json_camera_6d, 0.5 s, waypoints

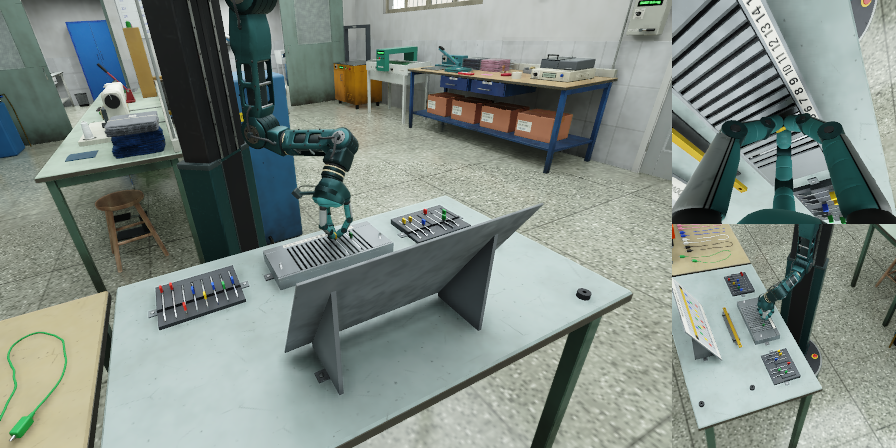R -4 24 1003, 7 89 46, 56 -41 72, 3, tips 0 -10 152, 8 4 151, -9 5 152. Base. Camera 1375, -6 -88 -48
{"arm": {"position": [-0.004, 0.024, 1.003], "rotation": [-0.824, -0.208, 0.528, 0.563, -0.411, 0.717], "gripper": 0.003, "thumb": [0.000, -0.010, 0.152], "index": [0.008, 0.004, 0.151], "middle": [-0.009, 0.005, 0.152]}, "base": [0.000, 0.000, 0.000]}

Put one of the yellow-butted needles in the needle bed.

{"arm": {"position": [-0.004, 0.024, 1.004], "rotation": [-0.824, -0.208, 0.528, 0.563, -0.411, 0.717], "gripper": 0.010, "thumb": [0.000, -0.013, 0.151], "index": [0.011, 0.006, 0.151], "middle": [-0.012, 0.007, 0.152]}, "base": [0.000, 0.000, 0.000]}
